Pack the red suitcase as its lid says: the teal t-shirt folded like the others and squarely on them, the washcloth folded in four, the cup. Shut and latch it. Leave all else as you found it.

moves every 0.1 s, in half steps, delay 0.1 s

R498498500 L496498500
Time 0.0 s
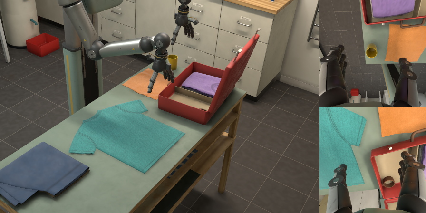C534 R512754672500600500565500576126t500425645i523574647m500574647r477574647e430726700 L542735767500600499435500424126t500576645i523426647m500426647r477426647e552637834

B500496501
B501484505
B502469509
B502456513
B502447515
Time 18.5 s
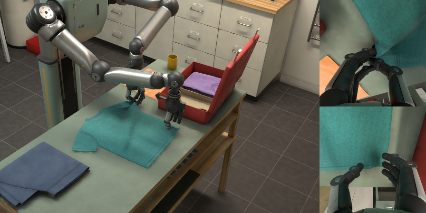C534 R527777625500600500549500587044t500468645i523530646m500530647r477530646e441728654 L482783676500600500408500462000t500501641i523503642m500486648r477504641e518675728

R498498502
hold
Rm500499500
R498502504500502500500t500502500i500499500r500499500
R500506506500504500500t500500501i500500501m500499500r500500501
R502512510500504500500t500501500i500499500r500499500
R504516510500506498500t500507498i500496499m500496499r500496499
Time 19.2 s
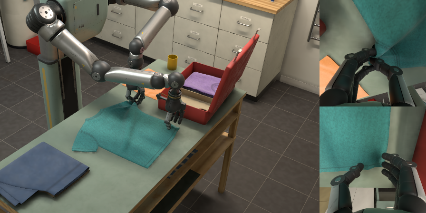C534 R527778626500600500551500586043t500469645i523530647m500529647r477529647e441728654 L482783676500600500408500462000t500501641i523503642m500486648r477504641e518675728

R502518510t500502500i500497500m500498500r500498500
R500518508500504500500t500504500i500498500m500498500r500498500
R498516504t500499501i500500501m500501501r500500501
R498514500m500500501
R498514500
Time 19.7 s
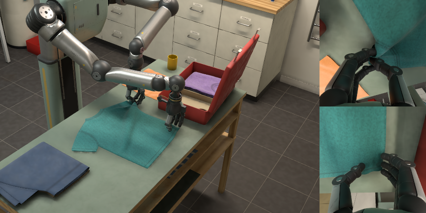C534 R528784628500600500554500584038t500472645i523527647m500528647r477527647e441728655 L482783676500600500408500462000t500501641i523503642m500486648r477504641e518675728

R498510502m500499500
R496506502
Rt500501500i500498500m500498500r500498500
R496504500t500502499i500498499r500498499
R494504498t500507498i500495499m500496499r500495499
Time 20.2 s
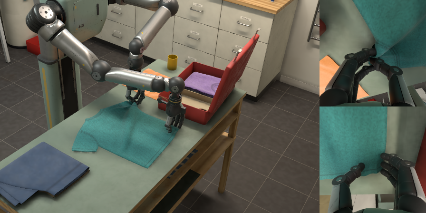C534 R529785628500600500554500584037t500471645i523527647m500526647r477526647e441728655 L482783676500600500408500462000t500501641i523503642m500486648r477504641e518675728

R494504496t500515496i500492498m500492498r500492498
R492502494t500521493i500489497m500489497r500489497
R492502496t500519493i500489497m500489497r500489497
R494500496t500514495i500491498m500491498r500491498
R494498496t500509497i500493499m500492499r500493499
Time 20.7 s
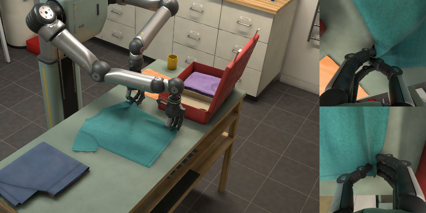C534 R528786627500600500554500584004t500493638i523514644m500514644r477513643e441728654 L482783676500600500408500462000t500501641i523503642m500486648r477504641e518675728

R494498496t500506498i500494499m500493499r500494499
R494498498t500506499i500495500m500494499r500495500
R494498498i500495500m500493499r500496500
R496498496t500507498i500495499m500492498r500496500
R496500496t500508497i500495499m500491497r500496499
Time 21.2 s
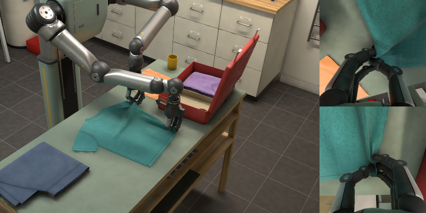C534 R527786625500600500554500584000t500495639i523507644m500513645r477506643e440729654 L482783676500600500408500462000t500501641i523503642m500486648r477504641e518675728

R494500496t500509497i500495499m500490497r500496499
R494500496t500509496m500489497
R494500496t500509496i500496499m500488497r500497500
R494500496t500510496i500496499
R492502494t500510495i500496499m500487496r500498500
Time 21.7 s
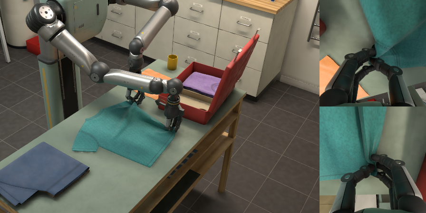C534 R526785624500600500554500584000t500496640i523505644m500514646r477502643e440729653 L482783676500600500408500461000t500501641i523503642m500486648r477504641e518675728

R492502494i500495499m500486496
R492502494t500511494i500495498m500485495r500498499
R492502496r500498499
hold
hold
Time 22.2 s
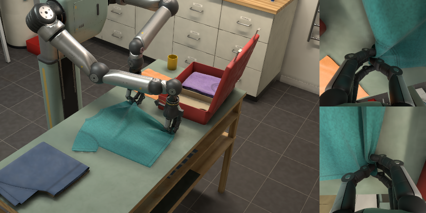C534 R525785623500600500554500584000t500497640i523503643m500514647r477500642e439730653 L482783676500600500408500461000t500501641i523503642m500486648r477504641e518675728

Rr500499500
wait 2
R496500498502500500500 L498496500498500500500
R498500496504500498500 L498492498496500500500
R498496494504500496500r500499500 L498490494494500500500
R498494494506500496500 L496490494494500502500
R500494494506502496500 L496488494492500502500
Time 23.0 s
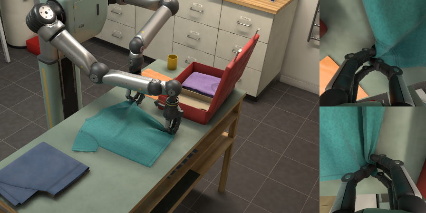C534 R525785622502600503554496584000t500497640i523503643m500514647r477499642e439730653 L482782675500600496408498462000t500501641i523503642m500486648r477504641e519675729

R502492496508502494500i500496499 L496486492492500500500
R500490496508500494500t500512494 L496486490490500500500
R498490494508500492500m500484495 L494486488490500502500
R500490492510502492500i500496498 L494484488488500502500
R500492492512502492500r500499500 L494482486486500502500
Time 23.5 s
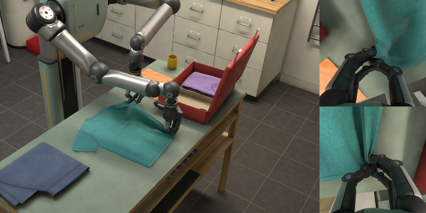C534 R526783621507599510554488583000t500497641i523502644m500514647r477499642e439730653 L481779672499599489408495462000t500501641i523503642m500486648r477504641e521674732

R500492492512500492500t500512493i500495498m500483494 L492484484486500502500
R500492490512500492500 L492482482486500502500
R500490488514502492500t500513493 L488478478484500504500
R498490488514502490500r500499500 L488476476480498504500
R498490488514502490500 L484476474478496504500
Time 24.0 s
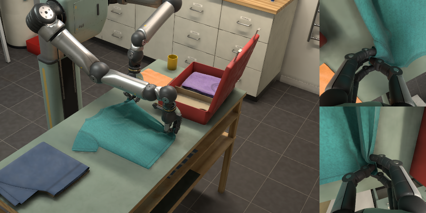C534 R527782618515596523554472580000t500497641i523501644m500514648r477498642e440728652 L479773666496596474408486463000t500501641i523503642m500486648r477504641e523673738

R496492488514502490500m500482493 L482478472480494504500
R496492488514500490500 L482480468480494506500
R496496488514500490500t500513493i500495498r500499500 L482486468480496506500
R496496488512500492500 L482492470482496504500
R496498490510500494500 L480498472484496504500
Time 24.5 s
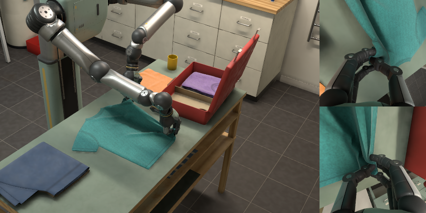C534 R527780615524591534551458575000t500498641i523501644m500514648r477497642e441726651 L476769658494590458411476462000t500501641i523502643m500486649r477504641e524676741

R494498492510500494500m500481493 L478500472484498504500
R494498494510502492500 L480502474486498504500
R494498494508500492500 L480502474486496502500
R494500494508500494500t500513492 L478504474486496502500e496520492
R494498492508500496500r500499499 L480504474488498504500
